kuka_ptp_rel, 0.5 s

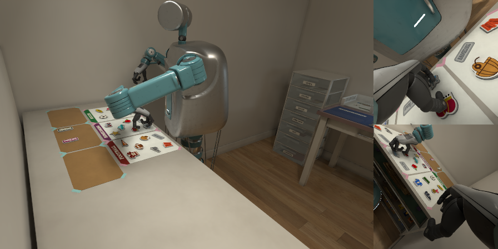R joints -29 45 60 133 92 -89 -33, 285 -410 132, 0 0 -100, 76 65 1, 28, tips 16 17 106, 16 77 108, 6 43 74. L joints 78 17 -98 105 103 -71 -77, 273 7 1, 0 0 -100, 94 35 0, 19, tips 17 -23 107, 17 -70 108, 6 -44 74. Torso joints 261. Base. Camera 282 1113 535, -20 -89 -41, -98 19 7

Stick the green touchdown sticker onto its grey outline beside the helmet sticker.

R: PTP_REL {A1 -0.03, A2 -0.05, A3 0.07, A4 0.07, A5 0.02, A6 -0.03, A7 0.01}
R: GRIP(27.6)
L: PTP_REL {A1 0.15, A2 -2.75, A3 0.96, A4 -2.87, A5 0.71, A6 -0.86, A7 0.03}
L: GRIP(18.5)
L: SET_thumb({thumb_x 0.1, thumb_y -0.9, thumb_z -1.1})
